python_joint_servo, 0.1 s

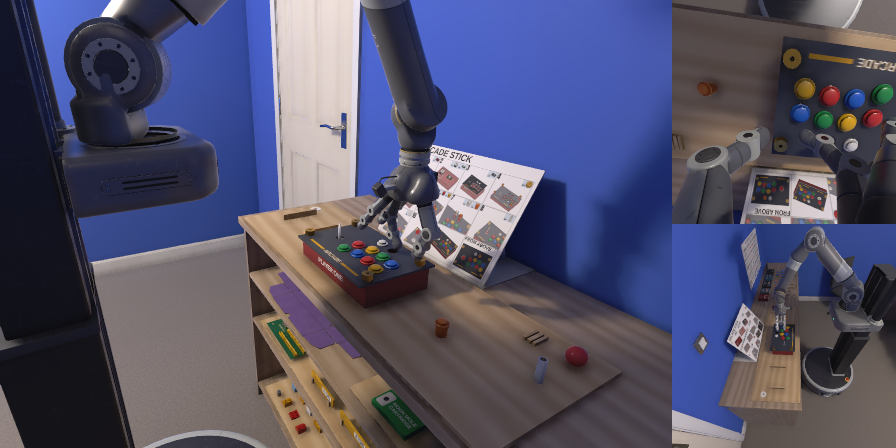R joints 18 41 6 113 -16 30 -105, 537 -108 127, 0 1 -100, -3 100 1, 38, tips 0 -31 176, 30 123 159, 0 30 178, -30 124 158. Torso joints 871. Base. Camera -5 -688 477, 49 79 -36, 85 -53 1
arm.servo_j([0.319, 0.720, 0.109, 1.979, -0.284, 0.520, -1.831])
arm.gripper.move(0.038)
arm.move_thumb(0.000, -0.031, 0.176)
arm.move_index(0.030, 0.123, 0.159)
arm.move_middle(0.000, 0.030, 0.178)
arm.move_ring(-0.030, 0.124, 0.158)
torso.move(0.871)
base.move(0.000, 0.000, 0.000)

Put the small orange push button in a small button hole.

arm.servo_j([0.384, 0.719, 0.054, 1.972, -0.215, 0.530, -1.734])
arm.gripper.move(0.040)
arm.move_thumb(0.000, -0.032, 0.176)
arm.move_index(0.030, 0.124, 0.157)
arm.move_middle(0.000, 0.030, 0.179)
arm.move_ring(-0.030, 0.125, 0.157)
torso.move(0.869)
